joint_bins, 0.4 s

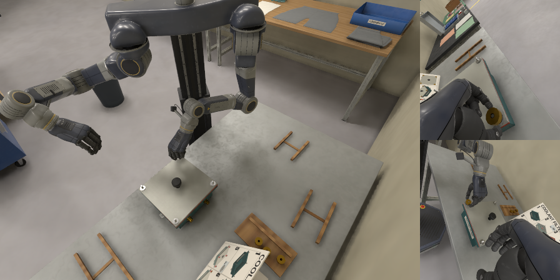R joints 107 70 -69 95 110 -109 -80, 267 -436 322, 0 -1 -100, 26 97 -1, 40, tips 15 19 124, 21 74 126, 4 74 125, -13 75 122, -28 76 109. L joints -19 2 -49 107 -8 -72 15, 240 -136 127, 0 0 -100, -60 80 0, 19, tips 15 -24 124, 15 -72 125, 7 -45 70, -10 -42 63, -22 -41 56. Torso joints 752. Base. Camera 855 -88 916, -64 10 -76, 22 97 -5

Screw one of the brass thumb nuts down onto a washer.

128 128 128 128 128 128 128 106 128 128 128 128 128 128 128 128 128 128 128 128 128 128 128 128 128 128 128 128 128 128 0 125 117 126 129 140 126 128 128 128 128 128 128 128 128 128 128 128 128 128
